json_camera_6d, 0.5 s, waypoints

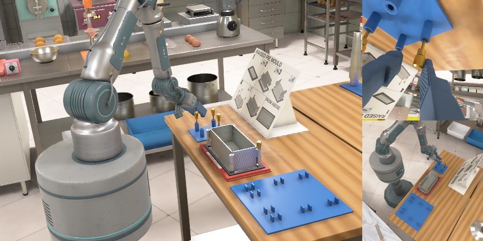R 58 -37 1985, 47 37 80, -81 -16 56, 32. Camera 830, -8 -92 -39
{"arm": {"position": [0.058, -0.037, 1.985], "rotation": [-0.339, 0.913, -0.228, -0.813, -0.163, 0.559], "gripper": 0.032}}

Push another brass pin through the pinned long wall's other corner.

{"arm": {"position": [0.057, -0.037, 1.985], "rotation": [-0.336, 0.915, -0.221, -0.813, -0.164, 0.558], "gripper": 0.000}}
